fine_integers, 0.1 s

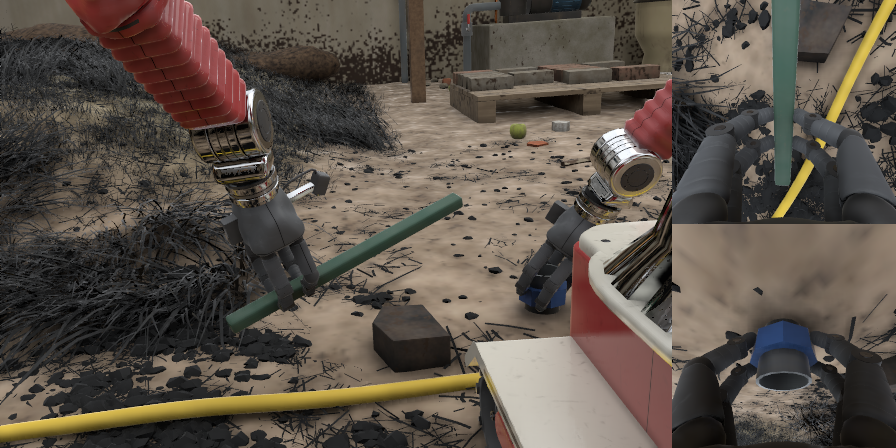R 556 63 40, 32 34 -88, -73 68 0, 56, tips 19 -36 146, 18 35 146, -18 34 146, -18 -35 146. L 392 439 136, 32 -16 -93, -86 -46 -21, 15, tips 18 15 145, 18 -16 145, -18 -16 145, -18 15 145. Camera -361 364 448, 96 1 -29, -1 -100 -7
55586,6321,4031,-10668,24586,2653,5578,1883,-3636,14600,1842,3542,14621,-1842,3420,14611,-1842,-3534,14606,39194,43923,13627,-25956,16167,-5584,1511,1847,1490,14482,1842,-1621,14540,-1842,-1590,14528,-1842,1524,14530

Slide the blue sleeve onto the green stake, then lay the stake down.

55600,6326,4164,-10665,24582,2651,4082,1883,-2436,14400,1842,1542,14221,-1842,1620,14211,-1842,-1534,14206,39182,43912,13685,-25963,16174,-5599,44,1842,-1353,12815,1842,2311,12148,-1842,2241,12245,-1842,-2402,12082
